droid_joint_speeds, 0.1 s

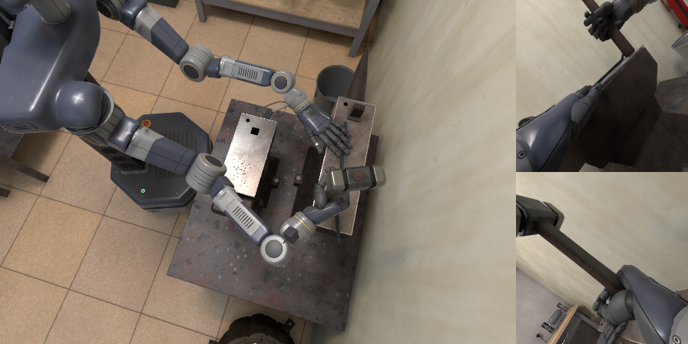R joints 28 68 36 42 64 -89 13, 651 -385 977, 23 97 11, 97 -24 8, 0, tips 10 41 120, 21 28 115, 7 40 67, -9 37 65, -19 38 63. L joints -32 65 12 31 38 -36 -55, 683 -232 765, 36 -43 -83, -46 69 -56, 30, tips 56 -104 74, 27 -143 97, 4 -154 101, -18 -144 97, -41 -122 85. Torso joints 353. Camera 447 -604 1646, 3 32 -95, 100 -8 0

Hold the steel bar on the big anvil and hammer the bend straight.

[0.03, -0.13, 0.03, -0.09, 0.03, -0.02, -0.21, 1.00, 0.000, 0.000, 0.000, 0.000, 0.000, 0.000, 0.000, 0.000, 0.000, 0.000, 0.000, 0.000, 0.000, 0.000, 0.000, 0.00, 0.01, 0.00, -0.01, 0.00, 0.01, -0.01, 0.84, 0.000, 0.000, 0.000, 0.000, 0.000, 0.000, 0.000, 0.016, 0.006, 0.000, 0.000, 0.000, 0.002, 0.007, 0.009, 0.000]
